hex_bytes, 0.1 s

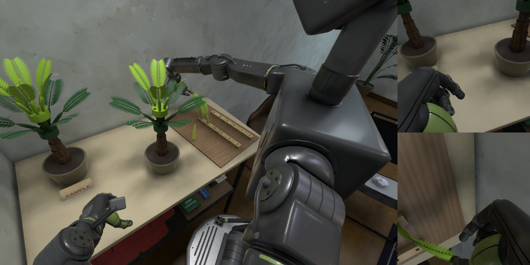R -4 572 992, 86 50 12, -49 70 51, 12, tips 15 28 125, 15 66 126, 6 44 74, -10 40 66, -22 39 59. L -167 537 255, 38 87 32, 63 1 -78, 40, tips 15 -9 124, 15 -85 125, 7 -43 74, -10 -40 66, -21 -39 59. Base. Camera 745, 6 66 75, 100 -9 0

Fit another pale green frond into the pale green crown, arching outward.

80C7E58527EF7F37EFDE8800800800800800800800800800800800800800800800800800800800800800943800800800800800800800800800800800800800800800800800800
